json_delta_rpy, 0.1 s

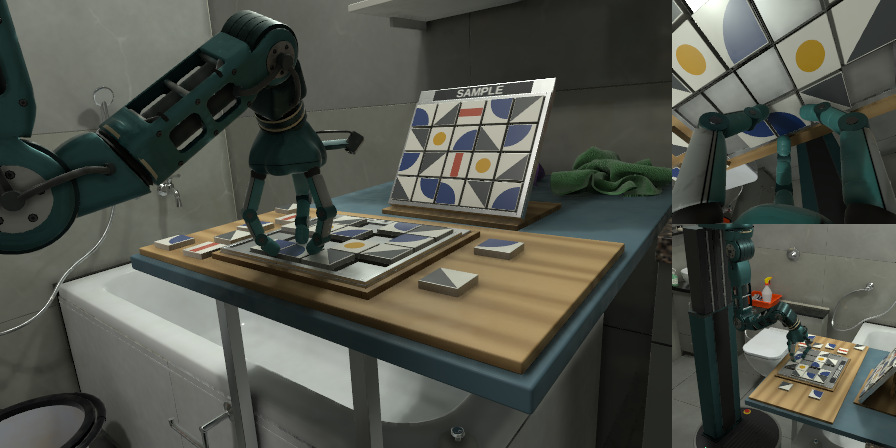R 378 16 47, 0 2 -100, -78 -62 -1, 43, tips 0 -29 152, 26 15 152, -26 15 153. Base. Camera 43 -473 211, 62 75 -24, 75 -65 -8

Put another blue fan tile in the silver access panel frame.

{"arm": {"grip": 0.35, "thumb": {"thumb_x": 0.0, "thumb_y": -2.2, "thumb_z": 0.2}, "index": {"index_x": 1.6, "index_y": 1.1, "index_z": 0.5}, "middle": {"middle_x": -2.0, "middle_y": 1.0, "middle_z": 0.5}}}
